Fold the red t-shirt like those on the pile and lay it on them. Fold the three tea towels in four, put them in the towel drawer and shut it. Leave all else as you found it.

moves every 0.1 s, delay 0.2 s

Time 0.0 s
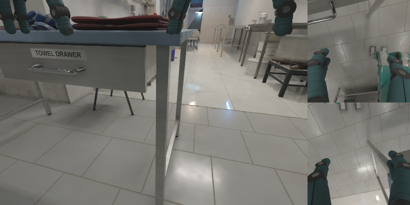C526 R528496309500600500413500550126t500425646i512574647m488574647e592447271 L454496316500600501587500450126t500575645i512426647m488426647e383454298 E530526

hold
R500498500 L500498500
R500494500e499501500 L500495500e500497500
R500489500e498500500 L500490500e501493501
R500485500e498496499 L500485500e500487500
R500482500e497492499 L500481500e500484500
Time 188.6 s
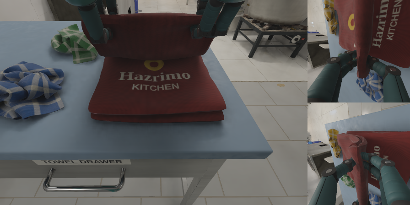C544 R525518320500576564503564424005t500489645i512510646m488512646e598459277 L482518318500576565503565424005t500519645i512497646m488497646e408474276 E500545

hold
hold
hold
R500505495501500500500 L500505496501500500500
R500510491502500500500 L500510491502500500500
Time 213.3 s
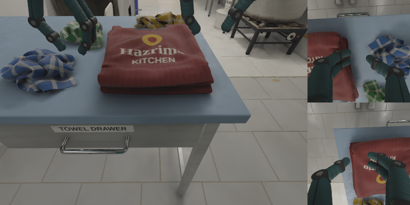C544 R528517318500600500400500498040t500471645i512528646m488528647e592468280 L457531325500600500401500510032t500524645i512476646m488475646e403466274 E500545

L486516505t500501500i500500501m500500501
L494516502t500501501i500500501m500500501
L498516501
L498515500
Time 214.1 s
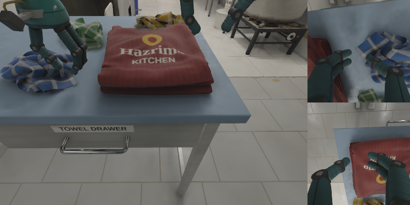C544 R528517318500600500400500498040t500471645i512528646m488528647e592468280 L450544327500600500401500514032t500525646i512476647m488476647e401472273 E500545

L499509500
hold
hold
L500500500
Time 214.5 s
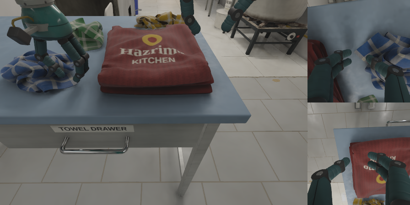C544 R528517318500600500400500498040t500471645i512528646m488528647e592468280 L449549327500600500401500514032t500525646i512476647m488476647e401475272 E500545

L500501500
L498504500
L496506500
L495508500
L496508500
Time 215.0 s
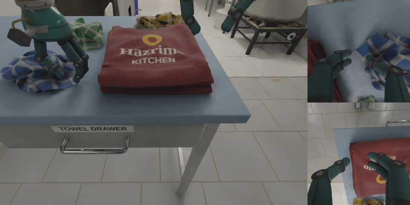C544 R528517318500600500400500498040t500471645i512528646m488528647e592468280 L448550327500600500401500514032t500525646i512476647m488476647e401475272 E500545

L498506500
L500504500
L500504500
L500504500
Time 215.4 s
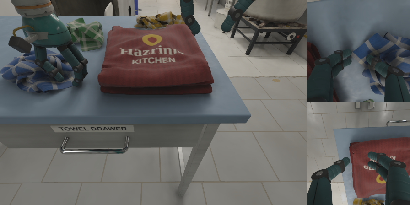C544 R528517318500600500400500498040t500471645i512528646m488528647e592468280 L447553327500600500401500514031t500525646i512476647m488476647e401477272 E500545

hold
Lm500499500
R500500501
hold
Lt500496500i500505500m500504500
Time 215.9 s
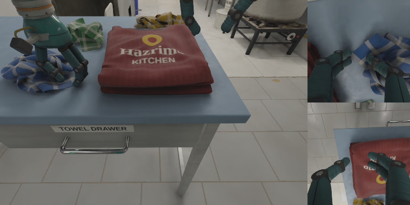C544 R528518318500600500400500497040t500471645i512528646m488528647e592468280 L447553328500600500401500514031t500525645i512476647m488476647e401477272 E500545

Lt500495500m500505500
Li500505500m500505500
Lt500495500i500505500m500505500
Lt500496500i500505500m500505500
Lt500496500i500505500m500505500
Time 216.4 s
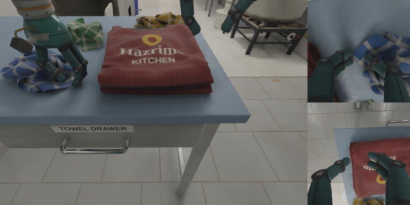C544 R528517318500600500400500498040t500471645i512528646m488528647e592468280 L447553328500600500401500514024t500521645i512480647m488480647e401477272 E500545

Lt500496500i500505500m500505500
Lt500496500i500505500m500505500
Lt500496500i500505500m500505500
Lt500496501i500505500m500505500
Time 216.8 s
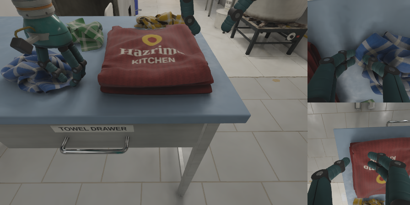C544 R528517318500600500400500498040t500471645i512528646m488528647e592468280 L447553328500600501401500514012t500516645i512486647m488486647e401477272 E500545

Lt500496501i500505500m500505500
Lt500496500i500505500m500505500
Lt500496500i500505500m500505500
Lt500496500i500505500m500505500
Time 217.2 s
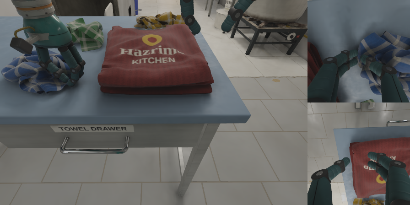C544 R528517318500600500400500498040t500471645i512528646m488528647e592468280 L447553328500600501401500514003t500511645i512491647m488491647e401477272 E500545

Li500505500m500505500
Lt500499500i500502500m500501500
Lt500489495i500509496m500509496
Lt500480490i500516492m500516492
Lt500474485i500521489m500521489
Li500520489m500520489
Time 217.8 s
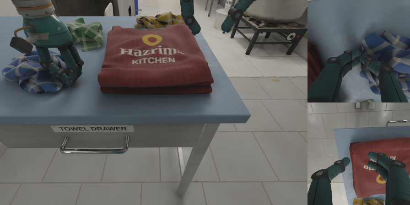C544 R528517318500600500400500498040t500471645i512528646m488528647e592468280 L447553328500600501401500514000t500509646i512495647m488495647e401477272 E500545

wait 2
L500500499
L500496499
L500492500
L500490500
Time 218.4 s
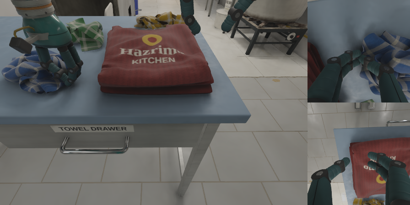C544 R528517318500600500400500498040t500471645i512528646m488528647e592468280 L447552327500600500401500514000t500508645i512497647m488497646e401477272 E500545

L500491499e498492500
L500491500
hold
L500499500
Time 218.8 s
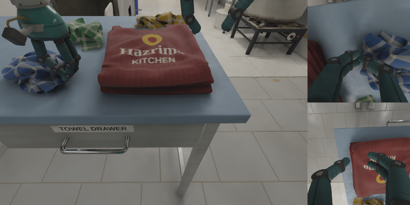C544 R528517318500600500400500498040t500471645i512528646m488528647e592468280 L447549327500600500401500514000t500507645i512497646m488497646e400474272 E500545

hold
hold
L498493501
L496485501
L495482501
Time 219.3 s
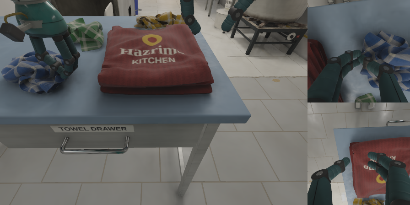C544 R528517318500600500400500498040t500471645i512528646m488528647e592468280 L447548327500600500401500514000t500507645i512497646m488497646e400473272 E500545

L495483502
L495482502
L495482502
L495483502
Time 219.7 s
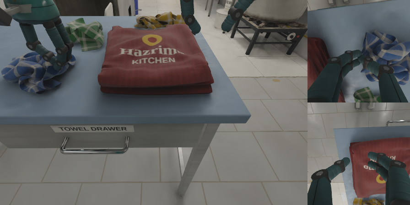C544 R528517318500600500400500498040t500471645i512528646m488528647e592468280 L445540328500600500401500514000t500507645i512497646m488497646e398470271 E500545

L495482502
L495482502
L495482502500499500500
L494480502502495499500
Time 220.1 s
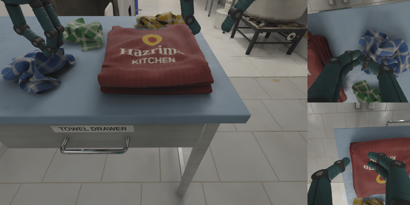C544 R528517318500600500400500498040t500471645i512528646m488528647e592468280 L443532329500600500401500515000t500507645i512497646m488497646e397466271 E500545

L493477501503490499500
L492476501504487499500e491485493
L492476501504487499500
L493476502504487499500
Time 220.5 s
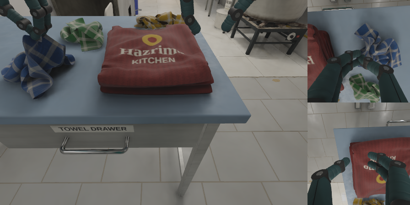C544 R528517318500600500400500498040t500471645i512528646m488528647e592468280 L440523329501600503400501507000t500507645i512497646m488498646e394462269 E500545

L492477502504487499500
L492476502504487499500
L493475502504487498500
L493476501504488499500
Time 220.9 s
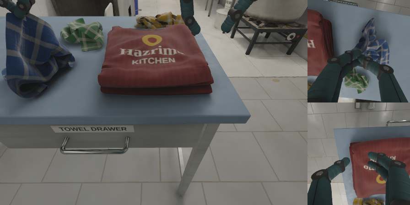C544 R528518318500600500400500498040t500471645i512528646m488528647e592468279 L437513330501600510401502487000t500507645i512497646m488498646e390456266 E500545

L492476501504488499500
L492476502504487499500
L493478502504488499500
L496486501503493499500
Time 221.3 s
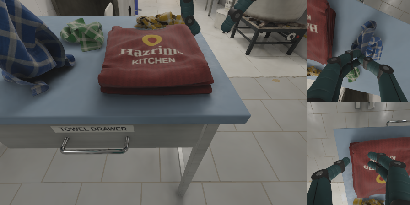C544 R528518318500600500400500498040t500471645i512528646m488528647e592468279 L433500331501599517406506466000t500506645i512497646m488498646e387450262 E500545

hold
L500500500500499500500
hold
hold
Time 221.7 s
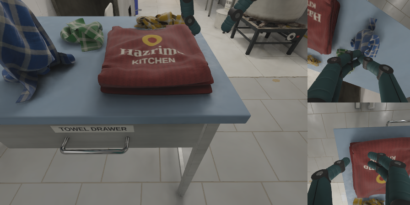C544 R528518318500600500400500498040t500471645i512528646m488528647e592468280 L432495331500598520410509458000t500506645i512497646m488498646e386449261 E500545

hold
hold
hold
hold
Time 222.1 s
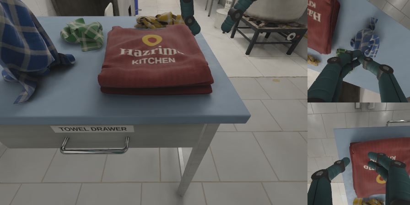C544 R528518318500600500400500498040t500471645i512528646m488528647e592468279 L432495331500598520410509457000t500506645i512497646m488498646e386449261 E500545

hold
B500501500
B500503500
B501505500
B501506500
B501508500
B501510500
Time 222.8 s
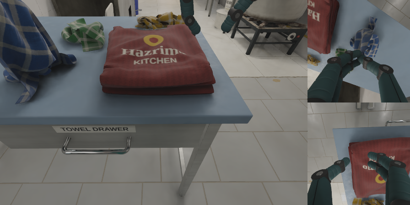C544 R528517318500600500400500498040t500471645i512528646m488528647e592468279 L432495331500598520410509457000t500506645i512497646m488498646e387449261 E500545

B501513500
B501515500
B501516500
B501518500
